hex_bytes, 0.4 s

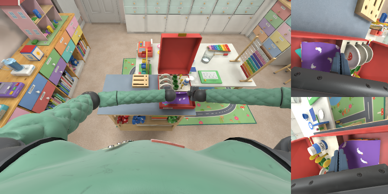R 370 808 500, 0 79 62, -1 62 -79, 2. L 159 807 500, 1 79 61, 1 -61 79, 2. Base. Head 0 60. Camera 1652, 0 87 49, 100 0 0

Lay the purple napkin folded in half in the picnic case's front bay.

80191F8207E37FE805FB67FE6E282281A803802FFE800800800800800
